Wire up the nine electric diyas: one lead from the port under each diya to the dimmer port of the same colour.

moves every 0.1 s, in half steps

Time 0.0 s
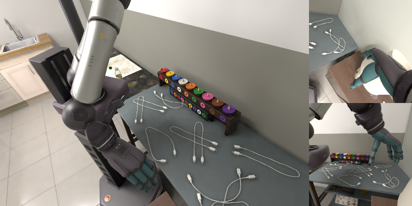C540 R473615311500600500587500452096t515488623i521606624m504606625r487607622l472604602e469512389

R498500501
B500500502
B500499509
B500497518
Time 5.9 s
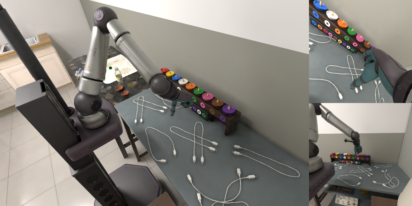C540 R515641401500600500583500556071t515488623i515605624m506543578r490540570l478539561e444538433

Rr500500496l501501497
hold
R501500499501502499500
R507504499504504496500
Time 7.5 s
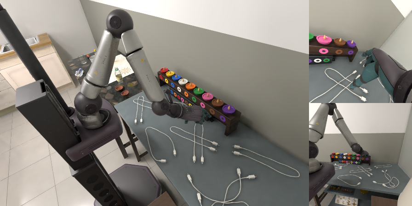C540 R534653390530593523595471491072t515488623i515605624m507544575r490540567l479540560e462539413

R501542428524568499500e533502422
R488544429525568504500e529502420
R479544434525566506500e522502421
R472544441525564509500e518500425
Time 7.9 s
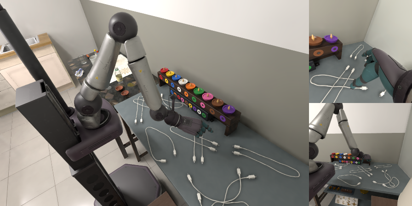C540 R533660379538590523585476452072t515488623i515605624m507544575r490540567l479540560e467539400

R467542451525560512500e512502428
R463540461524554513500e509500434
R461534471522546512500e504500441
R462530478519540512500e503500448
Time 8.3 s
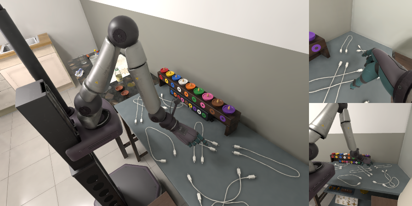C540 R528666373538589523570488429072t515488623i515605624m507544575r490540567l479540560e469539389

R466524485518532510500e500500456
R473518489514526509500e498500466
R480512494511518506500e498500474
R489506497e498500486
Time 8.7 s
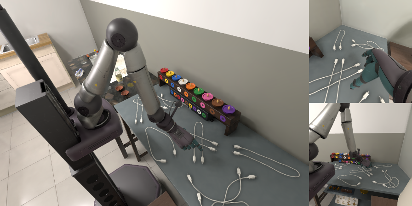C540 R523670371538589525557499418072t515488623i515605624m507544575r490540567l479540560e469540383

Re499500493
R497500500501502501500
hold
hold
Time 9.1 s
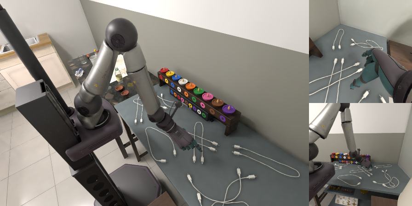C540 R523670371537589525556500417072t515488623i515605624m507544575r490540567l479540560e469540382

hold
hold
hold
hold
R496498498
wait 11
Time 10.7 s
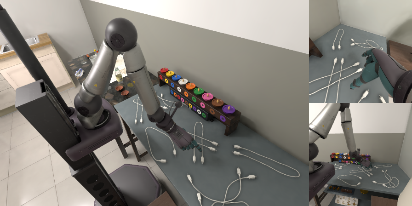C540 R523670371537589525556500417072t515488623i515605624m507544575r490540567l479540560e468539382

R500500500500510500500t500509502i500485502
R500502500501520499500t500512501i500483498
R501504501500540497500t500513501i500485496
R501506501500556497500t500510497i501487484
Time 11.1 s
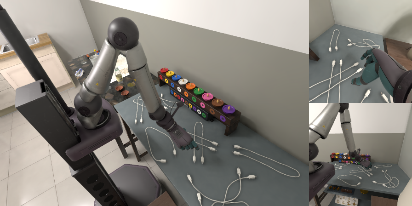C540 R523670371540589522547500412051t515499625i515588622m507544575r490540567l479540560e469540386

R503508503499572499500t500509492i501489485e516520595
R504510504500580497500t500512484i501490489e516524587
R503514506500584497500t500510485i501490496e519530567
R503516506501584499500t501511490i501489500
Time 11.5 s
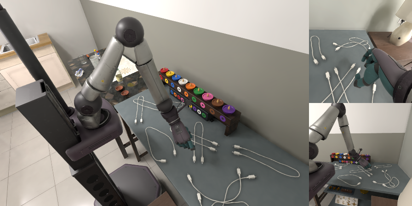C540 R525672370548588500502499400027t516515609i517571608m507544575r490540567l479540560e472543400

R501520504500584500500t501511496i501489500
R501520504500586500500t501510499i500495500
R501522504500586500500t501509500i500497500
R501524504501586499500t501506500
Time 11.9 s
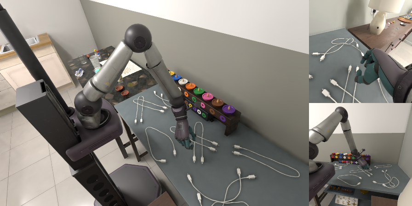C540 R526675370543587478455499411011t517527607i518564608m507544575r490540567l479540560e478550402

R501526504501584499500t500502499i500497499r500501499
R503526503500584500500t500505496i502489495m500500498r500500498l500500498
R506526503500584500500t500502499i500499499m499500500r500500499l500499500
R506526503500584500500t501507498i501495498m500500498r500500498l500500499
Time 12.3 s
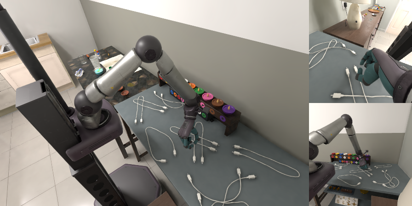C540 R526679370529587460419500441004t517532605i519558606m506544574r490540565l479539559e486560399

R506528503499584499500t500499502i499506503m500500501r500500501l500500501e548578460
R507530502499584499500i499504502l500500501e547586433
R507534499499582499500e543592409
R507536496500576500500e537596399
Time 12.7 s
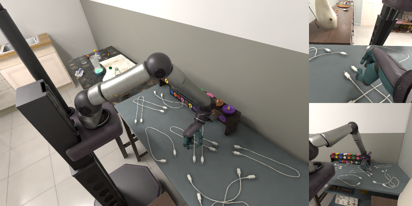C540 R527685370508587451401500484006t517531606i518562608m506544574r490540566l479539560e493574390

R505542490500562500500e526590412
R502546484500546500500e519580433
R498544483500528500500e512560464
R498536486
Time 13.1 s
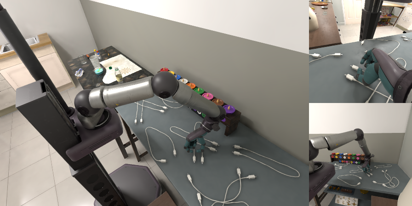C540 R527691368495587450400500509007t517531606i518562608m506544574r490540566l479539560e497587378

R496522490
hold
hold
hold
hold
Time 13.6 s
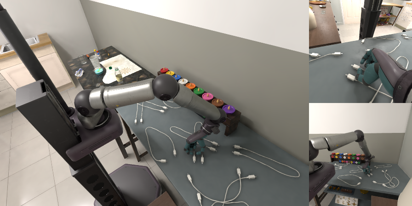C540 R526694367494587450401499511007t517531606i518562608m506544574r490540566l479539560e498589377

R499504501499502499500
R498510504499506499500e503518492
R497520506499508499500e505530485
R498526504500508500500e502534482
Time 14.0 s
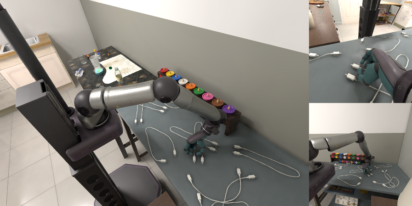C540 R526696368493586450401500514007t517531606i518562608m506544574r490540566l479539560e498591376

R499526501
R497522494
R496514487
R493506481
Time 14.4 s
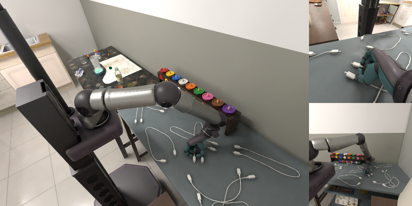C540 R526700367492586450401500515007t517531606i518562608m506544574r490540566l479539560e498595374

R495502480
R495502483
R496504490t501500500
R497506494
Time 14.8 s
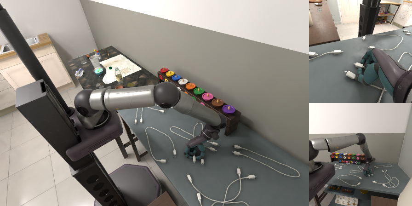C540 R526700364492586450401500515007t518531606i518562608m506544574r490540566l479539560e498595373

hold
R497506497
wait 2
R497502497t500505500i501496500
R497500497
Ri500496500
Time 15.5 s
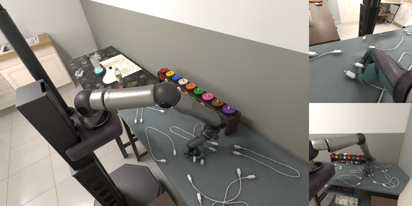C540 R526700364492586450401500515003t518534606i519560608m506544574r490540566l479539560e498595373

Rt499499500i499500500
Rt500507496i501491496m500500498r500501498l500500499
Rt502517490i504483490m500500497r500500497l500500497
Rt503524484i505478484m500500497r500500497l501500497
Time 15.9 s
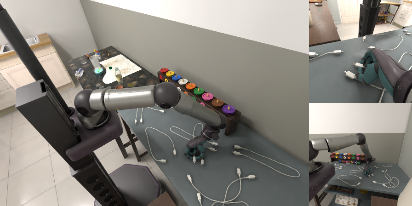C540 R526700364492586450401500515001t518535606i518559607m506544573r490540565l479539558e498595373

Ri505477484m500500497r500500497
Rm500500497r500500497l501501497
Rm500500497r500500497
Rt503525483i505477483m500500497r500500497l500500498
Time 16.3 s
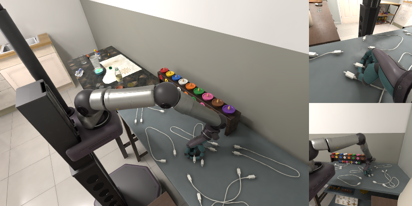C540 R526700364492586450401500516001t518535606i519559608m507544569r490540561l479540555e498595373

Ri505476483m500500497r500500497l500500498
hold
R497496500i505476482m500500497r500501498l500501498
R497490500
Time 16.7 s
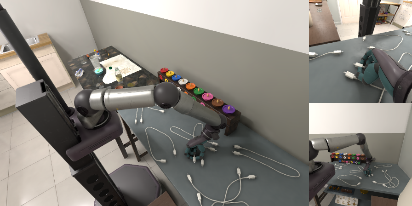C540 R526700364492586450401500515001t518535607i519558608m507544565r491540558l479540553e498595373

R498474504500496500500
R500456511500490500500t502522485i504479485m500501498r499501498l500501499
R501448527500472500500t501518489i503482489m500501497l500501498
R502450542500452503500t501513492i502486492
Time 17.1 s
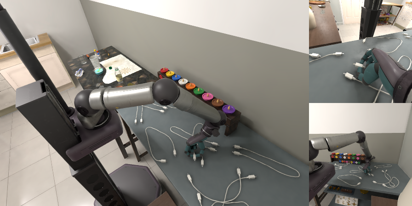C540 R526694365495586450400500510001t518535607i519558609m507545562r490541556l478541551e497590374

R501458557498434504500t501513493i502487492m500501499r500501499l500501499
R503466564497424506500r500502500
R502472569497418506500
R502476569497414506500
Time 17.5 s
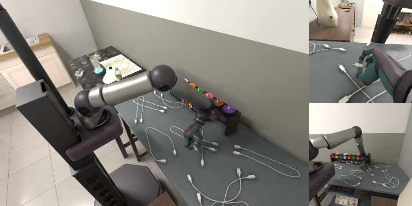C540 R527689374510586450403497476001t518535607i523557609m507546561r490543556l478542550e496581384

R504480571497412506500
R502482569497412506500
R504486568496412504500t503513493m500499501l500500501
R504488568496412504500
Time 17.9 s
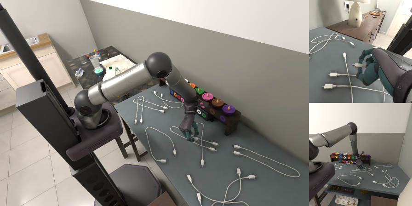C540 R529686385530586459426494433001t517535607i524557609m507546561r490543556l478542550e493573394

R504492568494412503500
R504494568494412503500
R505498567493414501500
R505500567493414501500
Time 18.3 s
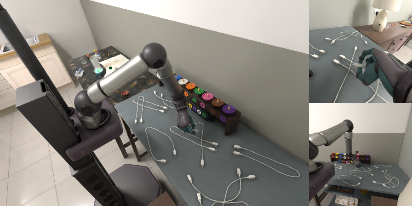C540 R531685399547585478473489404001t518535607i524557609m507545562r490543556l478542551e490568403

R505504567494414500500
R505506567493412498500
R508508567494414497500t504515492i498486491
R510514565494416497500t504514492i498487491
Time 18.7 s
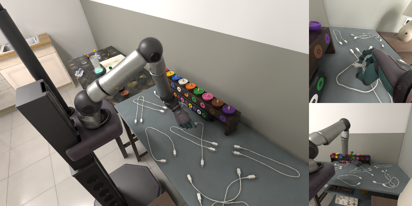C540 R533686410553585499521485403001t518535607i522558609m507545562r490543556l478542551e487565409

R520520564496428498500t504516491i500485490
R531526559496446498500t502515491i503487492
R542528553499466499500t501517490i503485491
R548526545i503486491
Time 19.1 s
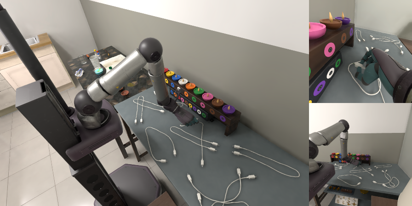C540 R536689420551585514551483416001t521535607i518558608m507545562r490543556l478542551e487568413

R546520534t500514492i502488493
R533512524
R519506512
R508500506
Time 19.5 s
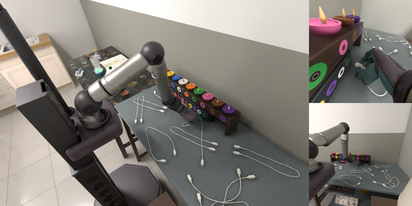C540 R543692426551584516555483418001t520535607i518558608m507545562r490543556l478542551e488572415

hold
hold
R501498499500498500500
R506498500499490501500
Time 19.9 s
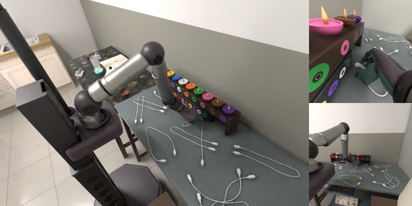C540 R544692427551584517555483418001t520535607i518558608m507545562r490543556l478542551e488572415

R510498502497482503500
R513498505499482501500
R514498506
R513498507
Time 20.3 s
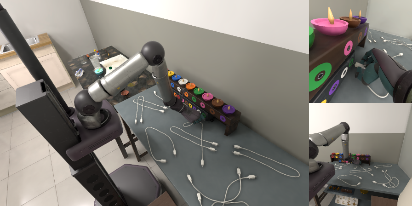C540 R546692428549585520562483424001t520535607i518558608m507545562r490543556l478542551e488571414

R513500507
R508500506500502500500
R507498507500506500500
R506498506501510499500
